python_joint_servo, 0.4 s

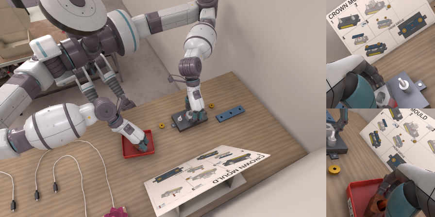R joints 140 50 -100 134 62 -71 73, 618 -71 45, 0 0 -100, 95 30 0, 39, tips 22 28 153, 34 87 154, 8 87 154. L joints -28 113 67 128 70 -61 55, 664 235 58, -1 0 -100, -98 22 1, 39, tips 22 -26 153, 34 -86 154, 9 -86 155. Torso joints 285. Base. Camera 945 -183 854, -42 34 -84, 61 79 2
right.servo_j([2.438, 0.881, -1.742, 2.340, 1.078, -1.238, 1.274])
right.gripper.move(0.039)
right.move_thumb(0.022, 0.028, 0.153)
right.move_index(0.034, 0.087, 0.154)
right.move_middle(0.008, 0.087, 0.154)
left.servo_j([-0.483, 1.970, 1.166, 2.239, 1.214, -1.065, 0.963])
left.gripper.move(0.039)
left.move_thumb(0.022, -0.026, 0.153)
left.move_index(0.034, -0.086, 0.154)
left.move_middle(0.009, -0.086, 0.155)
torso.move(0.285)
base.move(0.000, 0.000, 0.000)

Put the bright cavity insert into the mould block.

right.servo_j([2.439, 0.881, -1.741, 2.339, 1.081, -1.239, 1.273])
right.gripper.move(0.024)
right.move_thumb(0.024, 0.068, 0.139)
right.move_index(0.032, 0.067, 0.148)
right.move_middle(0.007, 0.068, 0.147)
left.servo_j([-0.489, 1.967, 1.158, 2.241, 1.200, -1.056, 0.967])
left.gripper.move(0.024)
left.move_thumb(0.026, -0.068, 0.139)
left.move_index(0.032, -0.065, 0.149)
left.move_middle(0.008, -0.066, 0.147)
